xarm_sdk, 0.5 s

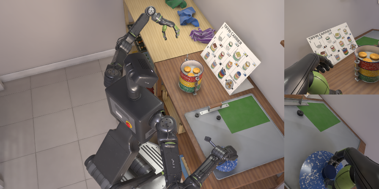R 246 -476 874, -1 1 -100, 99 -16 -2, 32, tips 15 24 124, 23 72 125, 6 71 125, -10 40 60, -21 39 55. L 586 278 1070, -14 -44 -89, -77 62 -18, 60, tips 15 -9 125, 21 -85 125, 4 -84 125, -12 -85 122, -27 -87 109. Base. Camera -470 -662 2286, 38 47 -80, 74 -67 -4
right.set_servo_cartesian([245.7, -475.9, 874.5, -179.0, -0.7, 80.7])
right.set_gripper_position(286)
right.move_thumb(14.9, 24.1, 123.8)
right.move_index(23.4, 71.6, 125.1)
right.move_middle(6.0, 71.2, 124.6)
right.move_ring(-9.7, 40.0, 60.3)
right.move_little(-21.0, 39.5, 54.7)
left.set_servo_cartesian([586.0, 277.9, 1069.5, -168.4, -24.7, -133.7])
left.set_gripper_position(534)
left.move_thumb(15.1, -9.3, 124.5)
left.move_index(20.9, -84.8, 125.4)
left.move_middle(4.1, -84.4, 125.4)
left.move_ring(-12.4, -85.1, 121.6)
left.move_little(-27.2, -86.6, 109.4)
base.move(0.0, 0.0, 0.0)

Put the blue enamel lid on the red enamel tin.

right.set_servo_cartesian([312.5, -414.7, 951.2, -179.0, -0.7, 79.9])
right.set_gripper_position(153)
right.move_thumb(16.4, 43.5, 118.8)
right.move_index(22.3, 61.3, 122.9)
right.move_middle(5.9, 61.7, 121.8)
right.move_ring(-10.1, 41.4, 56.7)
right.move_little(-21.1, 40.5, 52.3)
left.set_servo_cartesian([586.6, 278.0, 1069.2, -168.3, -24.8, -133.8])
left.move_thumb(14.8, -9.3, 124.5)
left.move_index(20.9, -85.2, 125.1)
left.move_middle(4.1, -84.6, 125.3)
left.move_ring(-12.5, -85.5, 121.6)
left.move_little(-27.2, -86.4, 109.5)
base.move(0.0, -0.2, 0.0)
